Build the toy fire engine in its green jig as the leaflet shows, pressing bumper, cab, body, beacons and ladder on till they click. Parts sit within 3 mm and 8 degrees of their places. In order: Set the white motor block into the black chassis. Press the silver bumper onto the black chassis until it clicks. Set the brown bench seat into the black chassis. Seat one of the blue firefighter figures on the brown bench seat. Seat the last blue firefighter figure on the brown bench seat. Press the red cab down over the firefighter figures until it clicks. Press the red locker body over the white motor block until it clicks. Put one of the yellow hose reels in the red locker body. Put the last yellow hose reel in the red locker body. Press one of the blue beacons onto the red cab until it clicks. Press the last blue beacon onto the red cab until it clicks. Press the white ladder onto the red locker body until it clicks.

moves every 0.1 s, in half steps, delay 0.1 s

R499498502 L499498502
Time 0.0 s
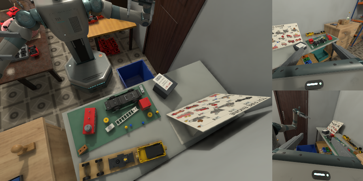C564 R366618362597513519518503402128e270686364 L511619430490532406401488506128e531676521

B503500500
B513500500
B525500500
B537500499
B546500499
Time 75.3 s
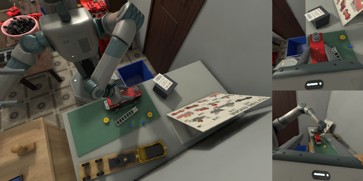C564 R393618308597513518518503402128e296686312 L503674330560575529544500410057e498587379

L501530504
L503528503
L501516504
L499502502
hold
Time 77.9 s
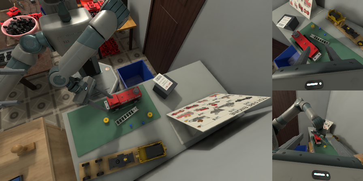C564 R393618309597513518518503402128e296686312 L472660306564575484476500403067e482580378

L445548440500546500500
L463560446498542501500
L485564460498530501500
L501556475
L507538488501508502500e505520486
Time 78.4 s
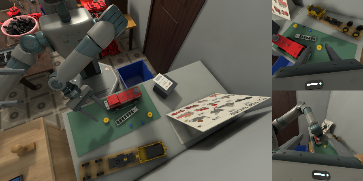C564 R393618308597513518518503402128e296686312 L464673294557575466449500414067e481587372

Le502510493
hold
hold
hold
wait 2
L501498504498500501477
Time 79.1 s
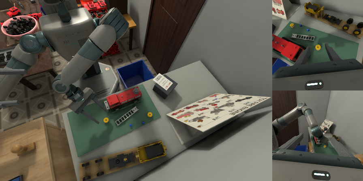C564 R393618309597513518518503402128e296686312 L464675293556575465447500415067e481588372

hold
hold
hold
L506506498
L513524494
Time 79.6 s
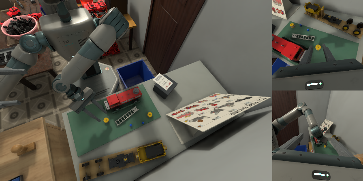C564 R393618309597513518518503402128e296686312 L464675293556575465447500415044e482588372

L520542490
L524556487
L522554490
L518546491
L513530494
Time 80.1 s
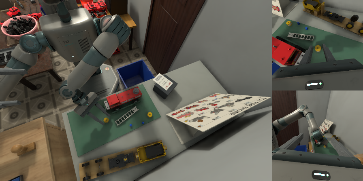C564 R393618308597513518518503402128e296686312 L468685291556575465447500415044e483593369

hold
hold
hold
hold
L501498504500500500460
L501498504500500500460
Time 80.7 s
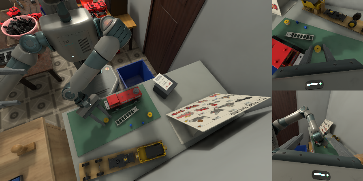C564 R393618309597513518518503402128e296686312 L469688290556575465447500415044e484595367

L501498502500500500460
L501498502500500500490
L501498502500500500490
L501498502500500500490
L501484504
L501458504
L509426512
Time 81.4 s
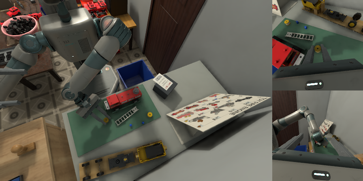C564 R393618308597513518518503402128e296686312 L470687290556575465447500415029e484595367

L519396524e519444547
L534384543500502500500e534432565
L550388561e551430580
L567406579500502500500e568436589
L579428593500502500500
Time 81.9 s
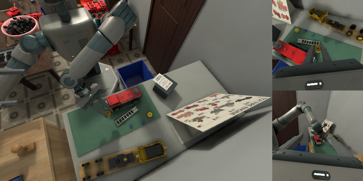C564 R393618309597513518518503402128e297686312 L477664299555575464446499416029e493581382

L586452603
L592474610502502499500
L589496607502502499500e587486592
L582514598e578496582
L565528580500502500500
